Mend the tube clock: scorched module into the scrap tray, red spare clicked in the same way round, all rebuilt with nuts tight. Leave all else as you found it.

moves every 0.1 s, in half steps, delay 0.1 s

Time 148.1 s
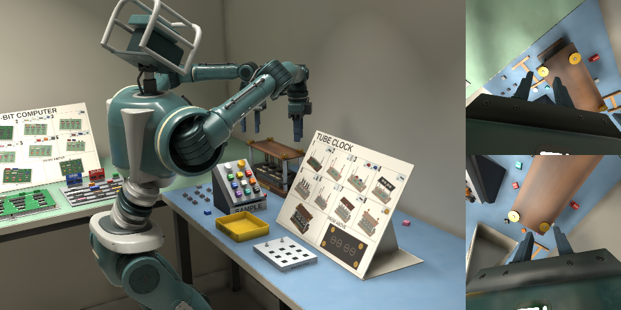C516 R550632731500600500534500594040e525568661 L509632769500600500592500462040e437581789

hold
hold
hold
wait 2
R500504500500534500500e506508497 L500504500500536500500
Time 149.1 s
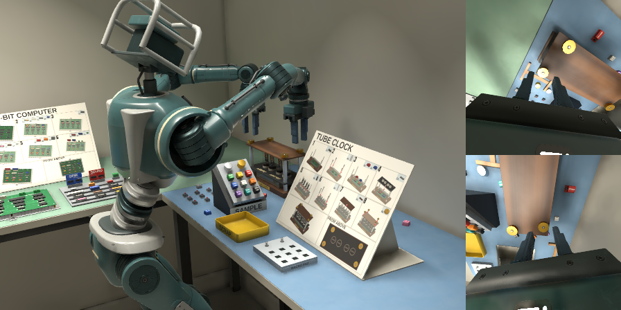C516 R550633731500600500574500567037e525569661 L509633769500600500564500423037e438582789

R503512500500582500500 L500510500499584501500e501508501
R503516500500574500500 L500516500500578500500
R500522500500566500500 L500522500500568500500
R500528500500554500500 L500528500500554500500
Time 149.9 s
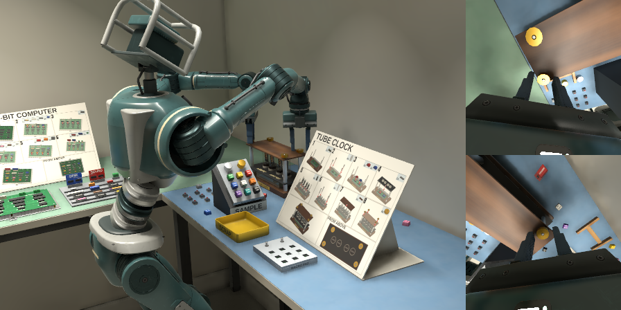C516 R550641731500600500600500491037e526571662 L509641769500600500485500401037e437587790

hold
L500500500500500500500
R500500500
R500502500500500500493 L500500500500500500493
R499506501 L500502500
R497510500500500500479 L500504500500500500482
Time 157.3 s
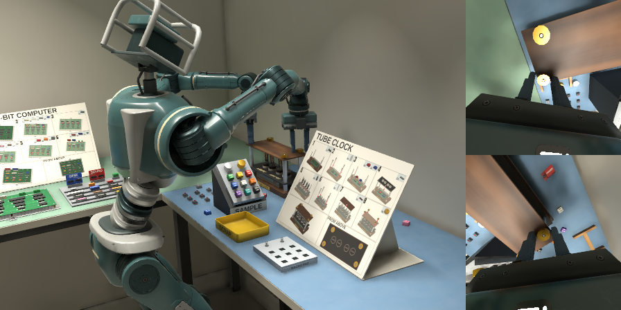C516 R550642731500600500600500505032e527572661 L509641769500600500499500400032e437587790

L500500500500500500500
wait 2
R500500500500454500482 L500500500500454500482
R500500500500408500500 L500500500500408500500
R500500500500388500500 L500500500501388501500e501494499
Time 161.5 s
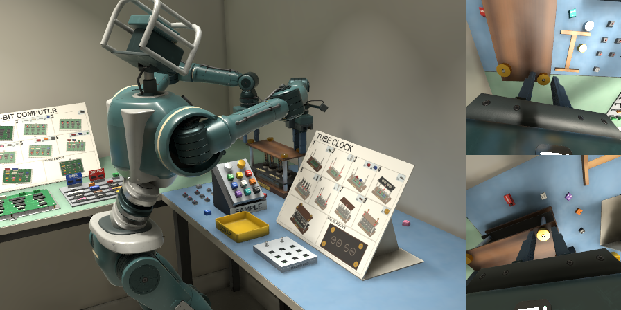C516 R550642731500600500526500403032e534585658 L509641769500600500402500481032e437577788

R500500500500612500500 L500500500500612500500
R500500500500614500500 L500500500499612501500
R500500500500612500500 L500502500499612501500e501508501
R500500500500612500500 L500500500499612501500
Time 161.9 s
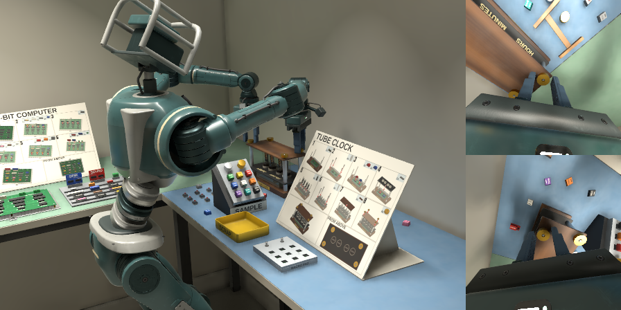C516 R550642731500600500446500416032e533583658 L509641769500600500419500559032e437579789

R500500500500612500500 L500500500499612501500
R500500500500612500500 L500500500497612500500e497508503
R500500500500612500500 L500500500499612499500
R500500500500612500500 L500500500500612500500
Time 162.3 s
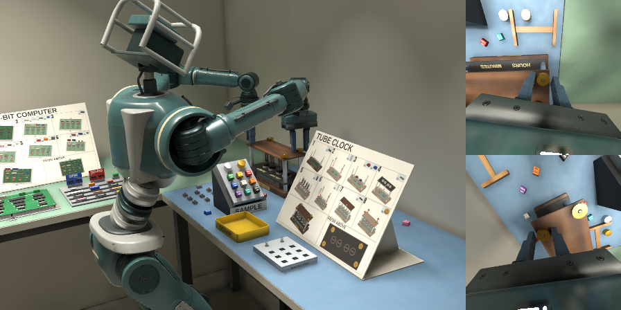C516 R550642731500600500402500482032e533582658 L509641769500600500488500599032e437581789

R500500500500612500500 L500502500500612500500e501506501
R500500500500612500500 L500500500499612501500
R500500500500612500500 L500500500499612501500
R500500500500612500500e493486504 L500500500500612500500e499506501
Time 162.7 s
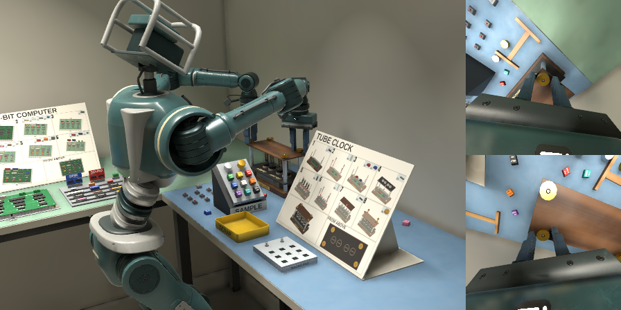C516 R550642731500600500419500559032e532580659 L509641769500600500565500576032e437582789

R500500500500612500500 L500500500499612499500
R499498499500612500500 L499498499497612500500
R500500500500612500500 L500500500499612501500e499506501
R500500500500612500500 L500502500500614500500
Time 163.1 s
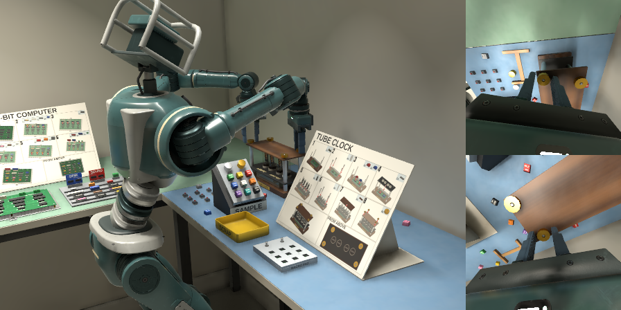C516 R550642731500600500489500599032e531577659 L509641769500600500600500505032e437585790

R500500500499612501500 L500500500499612499500
R500500500499614501500 L500500500499612499500e499504501
R500500500500614500500 L501500501500612500500
R500500500499612499500 L500500500500612500500
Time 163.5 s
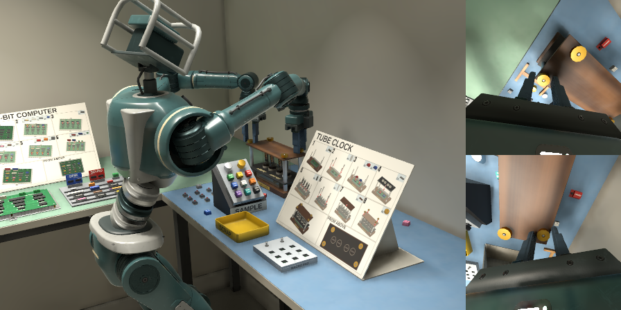C516 R550642731500600500573500568032e529575660 L509641769500600500564500423032e437586790

R500500500500612500500 L500500500499612501500e500502500
R499500501500604500500e487484507 L500500500499606501500
R500500500500566500500 L501500499500568500500
hold
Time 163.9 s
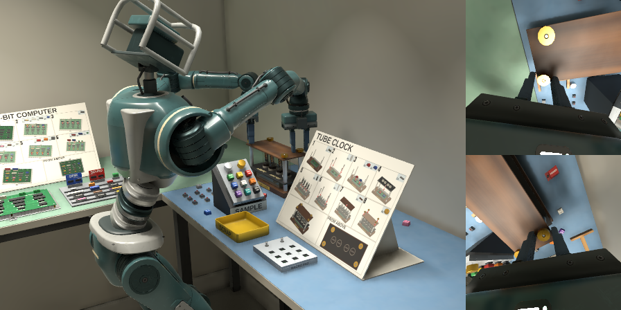C516 R550642731500600500600500509032e527573661 L509641769500600500502500400032e438586790

R500500500500504500500 L500500500
hold
hold
R500500500500454500482 L500500500500454500482
R500500500500408500500 L500500500500408500500
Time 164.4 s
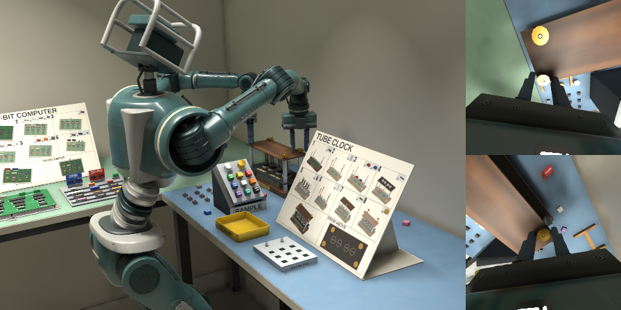C516 R550642731500600500600500504032e527572661 L509641769500600500498500400032e438586790

R500500500500390500500 L500500500500390500500
R500500500500388500500 L500500500501388499500e499492499
R500500500500388500500 L500500500501388499500
R500500500500388500500 L500500500503388500500
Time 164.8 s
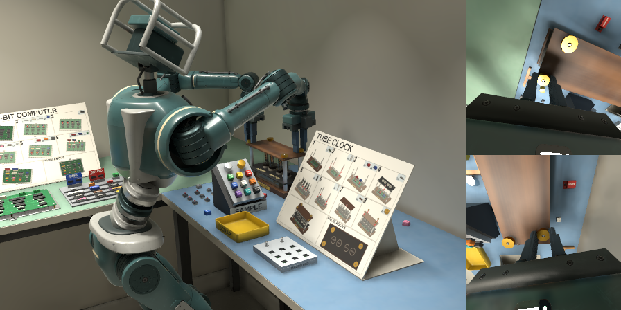C516 R550642731500600500571500570023e529575660 L509641769500600500565500424022e437586790

R500500500500388500500 L500500500501388501500e501492499
R500500500499388501500 L500500500501388501500
R500500500499388501500 L500500500501388501500
R500500500500388500500 L500500500501388501500e499492499
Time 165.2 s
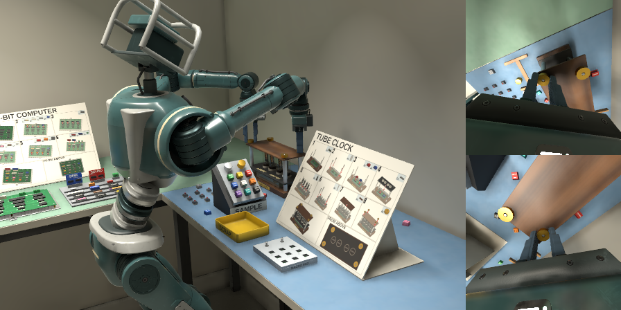C516 R550642731500600500487500599023e531578659 L509641769500600500600500507022e437585790

R500500500500388500500 L500500500501388501500
R500500500501388501500 L500500500501388501500e500488497
R500500500501388501500 L500500500503388500500
R500500500500388500500 L500500500503388500500
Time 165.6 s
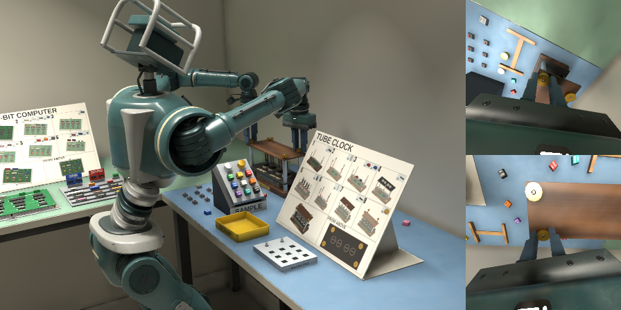C516 R550642731500600500425500566023e532580659 L509641769500600500571500571022e437583789

R499500501500388500500e501504499 L500500500501388499500e500490497
R499500501501388501500 L500500500501388499500
R499500501501386501500 L500500500501388499500
R499500501500386500500 L501500501503388500500e500488497
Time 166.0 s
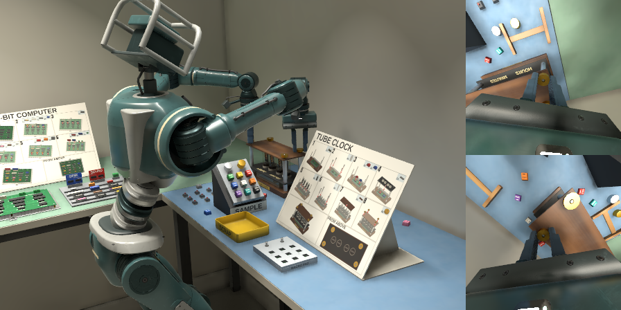C516 R550642731500600500400500490023e532581658 L509641769500600500497500600022e437581789

R499500501500388500500 L501500501501388501500
R499500501501388501500 L501500501503388500500
R499500501500388503500 L501500501503386500500e500488497
R499500501500388500500 L501500501503388500500
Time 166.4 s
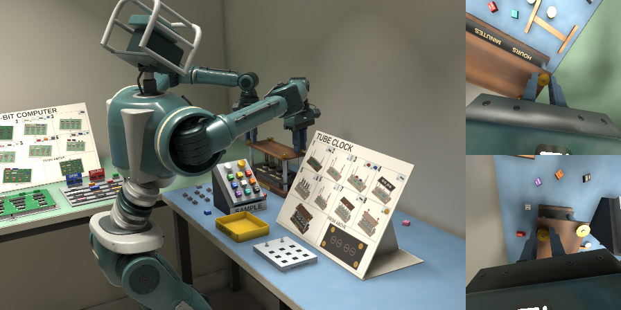C516 R550642731500600500440500420023e533584658 L509641768500600500425500566022e437580789

R499500501500388500500 L500500503503388500500
R497500500500388500500 L500500503503388500500e503486494
R497500500500388500500 L500500503503388500500
R497500500499386501500 L500500503503388500500
